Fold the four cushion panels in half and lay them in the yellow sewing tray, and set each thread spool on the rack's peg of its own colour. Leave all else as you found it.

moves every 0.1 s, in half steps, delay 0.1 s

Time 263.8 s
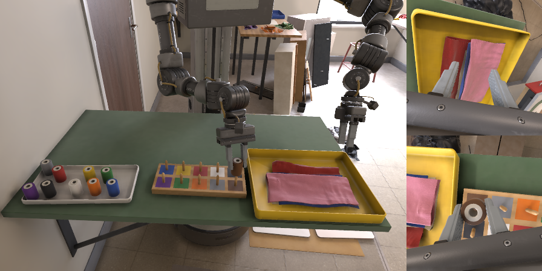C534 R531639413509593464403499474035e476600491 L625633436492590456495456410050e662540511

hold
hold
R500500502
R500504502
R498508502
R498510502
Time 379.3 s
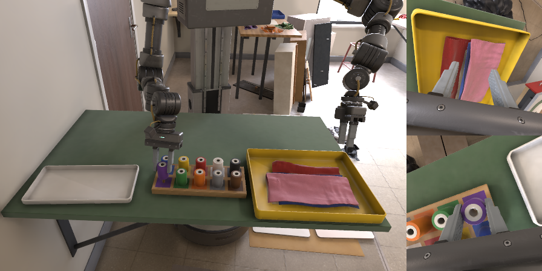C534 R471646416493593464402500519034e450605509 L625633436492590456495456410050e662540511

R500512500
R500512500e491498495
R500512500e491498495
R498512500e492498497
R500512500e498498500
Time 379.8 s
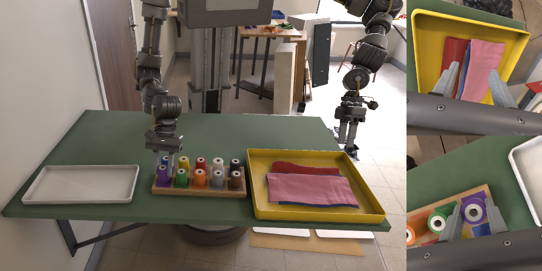C534 R471649416493593464402499519034e448605508 L625633436492590456495456410050e662540511

R500512500e496498500
R500510500e496498500
R500510502e496500500
Re498500500
R500504500
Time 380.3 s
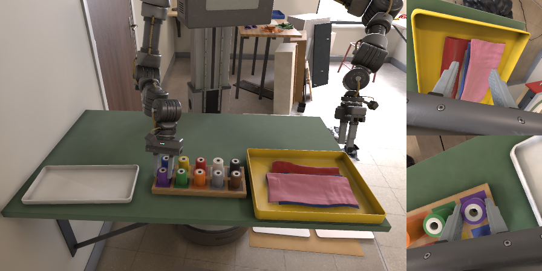C534 R471652416493593464402500519034e447604508 L625634436492590456495456410050e662540511

hold
hold
R500502500500500500512
hold
hold
R500500500
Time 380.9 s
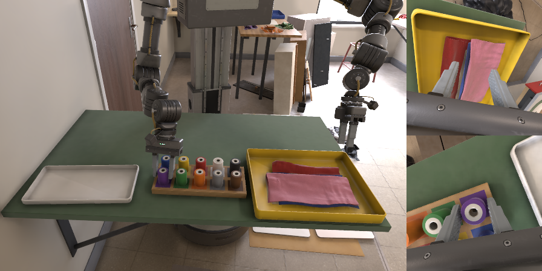C534 R471653416493593464402500519046e447604508 L625633436492590456495456410050e662540511

hold
hold
hold
R500488500
R500474500
R500456500
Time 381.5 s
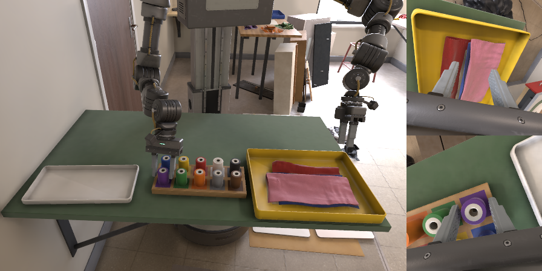C534 R471652416493593464402500519046e447604508 L625633436492590456495456410050e662540511

R502446500
R509442509500496500500
R517444522500492500509
R532448538500490500500
R542454549500488500522
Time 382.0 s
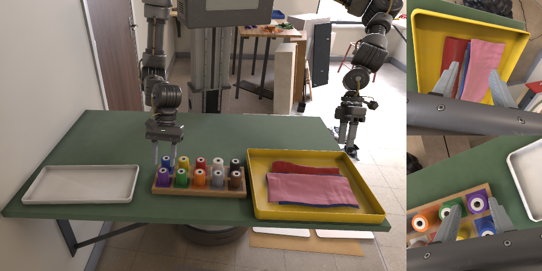C534 R473639418494593463401500516046e454606510 L625633436492590456495456410050e662540511

R548466552498486500500
R546474550498486500516
R549478546498484500500e514504532
R553482545496484500513e511502527
R557484545496484500500e503502525
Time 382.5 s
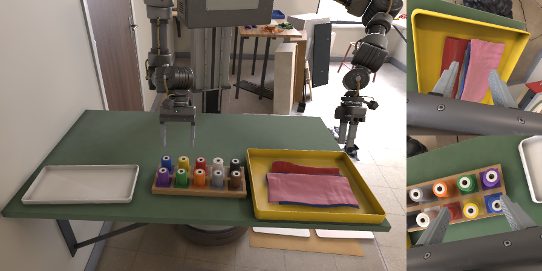C534 R484630430499592461400500504081e459607518 L625633436492590456495456410050e662540511

R559488545496484500511e496500518
R558490541498484500500e495500511
R554494537498486500505e493500505
R545496530498488500500
R532500522
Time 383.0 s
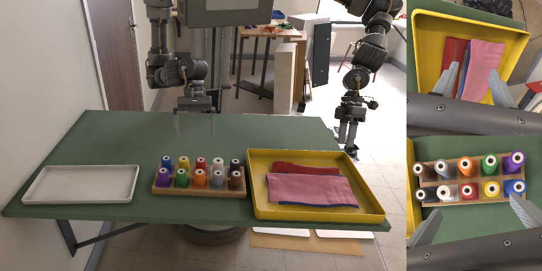C534 R498627441504591459400500491110e458607522 L625633437492590456495456410050e662540511

R517500512500496500500
hold
hold
hold
L501488528500500500518
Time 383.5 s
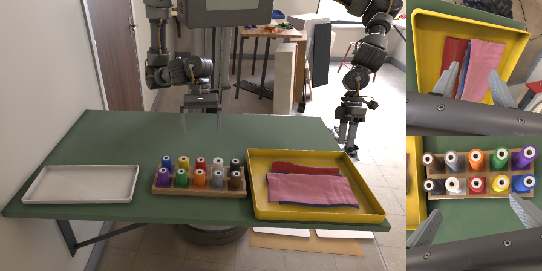C534 R503627444505591458401500487110e457607522 L625633436492590456495456410050e662540511

L503476559500500500540
L506466585500500500540e545472558
L505462595500500500540
L503464591500500500538
L503470575
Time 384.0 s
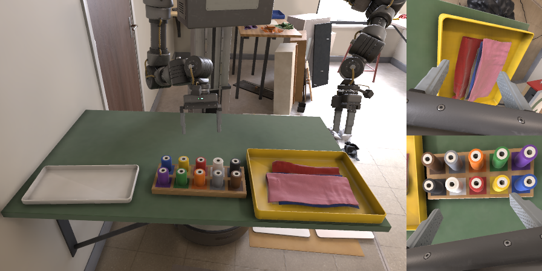C534 R503627444505591458401500487110e457607522 L626627451493590456495456410086e670535522

L501482542
L500494516
hold
hold
hold
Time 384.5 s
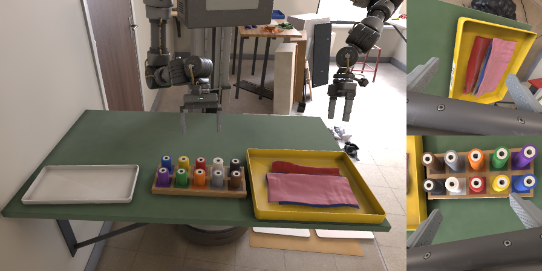C534 R503627444505591458401500487110e457607522 L626623462492590456495456410110e674533530

hold
hold
hold
R500500500
hold
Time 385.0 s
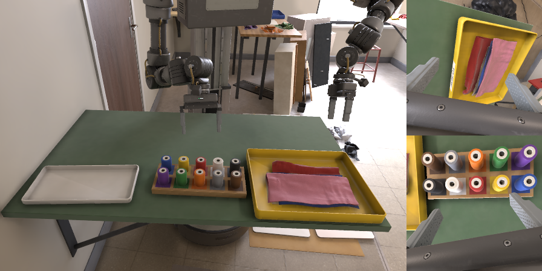C534 R503627444505591458401500487110e457607522 L626623462492590456495456410110e674533529

hold
hold
hold
hold
hold
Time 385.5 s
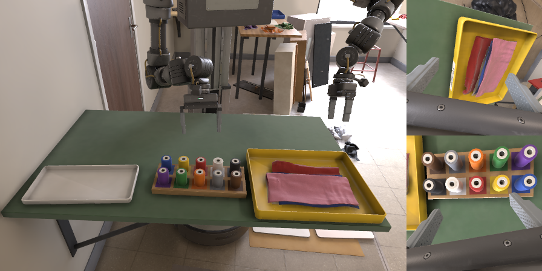C534 R503627444505591458401500487110e457607522 L626623462492590456495456410110e674533529

done
